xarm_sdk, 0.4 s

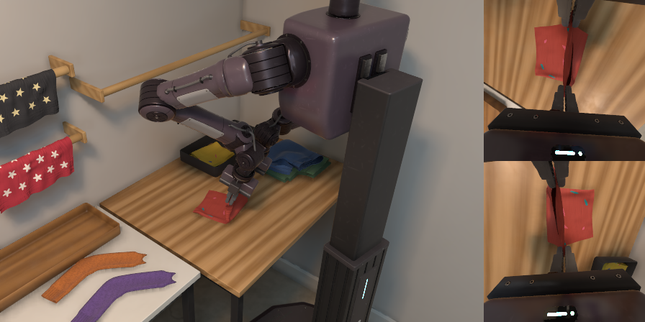R 349 38 902, 28 19 -94, 83 44 34, 4. L 291 144 900, 34 8 -94, -83 -44 -34, 3. Base. Camera -626 895 1822, 63 -55 -54, -64 -77 3
right.set_servo_cartesian([348.7, 37.6, 901.5, 160.3, -2.2, 118.6])
right.set_gripper_position(29)
left.set_servo_cartesian([291.2, 144.2, 900.3, -160.3, -4.5, -63.5])
left.set_gripper_position(23)
base.move(0.0, 0.0, 0.0)

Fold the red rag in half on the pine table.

right.set_servo_cartesian([314.9, 19.5, 860.5, 161.4, -1.9, 118.8])
right.set_gripper_position(48)
left.set_servo_cartesian([257.4, 126.0, 860.1, -161.4, -4.6, -63.4])
left.set_gripper_position(46)
base.move(0.0, -0.1, 0.0)
